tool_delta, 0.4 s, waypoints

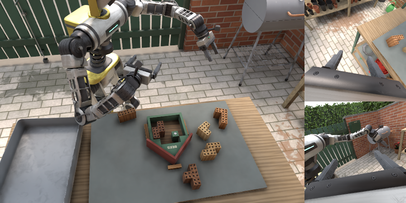R -14 605 731, 37 7 93, 93 2 -38, 110. L 355 740 952, 54 76 -38, -57 0 -82, 72. Base. Camera 916, 1 77 64, 100 -2 0

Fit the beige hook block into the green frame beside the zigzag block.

L500500500500500500500 B500500489
